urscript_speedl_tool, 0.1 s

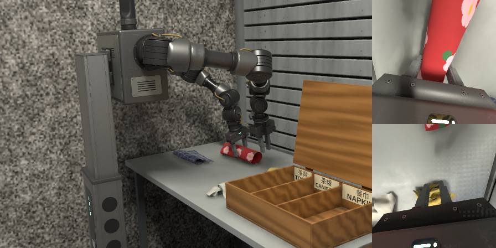R 324 521 1853, 14 98 10, 83 -17 53, 24. L 243 601 2097, 20 97 13, -82 23 -53, 57. Base. Camera 639, -1 21 98, 100 6 0

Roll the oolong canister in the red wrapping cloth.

speedl(in_tool([0.000, 0.000, 0.000, 0.00, 0.00, 0.00]), a=5) # right
rq_move(199) # right
speedl(in_tool([-0.001, -0.064, 0.023, 0.00, 0.00, 0.00]), a=5) # left
rq_move(135) # left
set_base([0.000, 0.000, 0.00])
